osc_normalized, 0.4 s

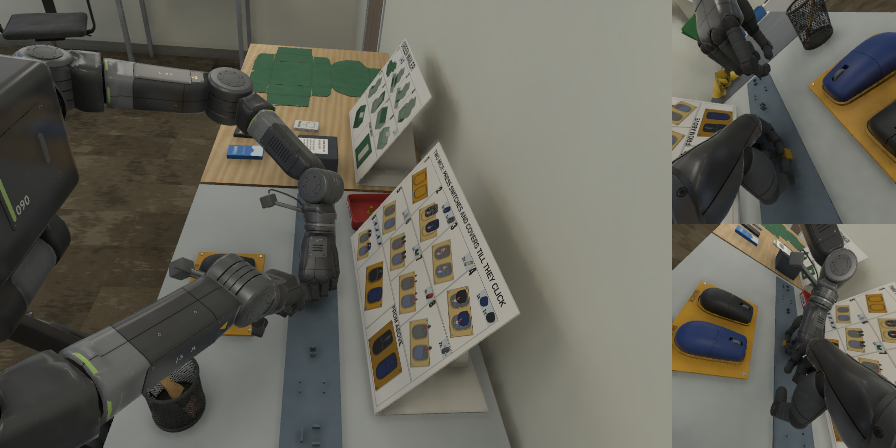R 467 -114 877, 0 1 -100, 38 93 1, 11, tips 17 28 107, 17 66 108, 6 43 74, -10 40 66, -21 39 59. L 531 5 801, 0 -3 -100, 0 100 -3, 0, tips 18 -35 105, 19 -55 107, 6 -44 72, -10 -40 64, -21 -40 57. Base. Camera 525 -576 1493, 6 76 -65, 100 -2 7

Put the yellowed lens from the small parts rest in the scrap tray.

[0.000, 0.000, 0.000, 0.000, 0.000, 0.000, 0.76, 0.000, 0.000, 0.000, 0.000, 0.000, 0.000, 0.000, 0.000, 0.000, 0.000, 0.000, 0.000, 0.000, 0.000, 0.000, 0.001, -0.002, 0.028, 0.000, 0.000, 0.000, 0.99, 0.003, -0.006, -0.001, 0.000, 0.007, 0.000, 0.001, -0.001, -0.029, 0.001, 0.000, -0.028, -0.003, -0.001, -0.010, 0.000, 0.000, 0.000]
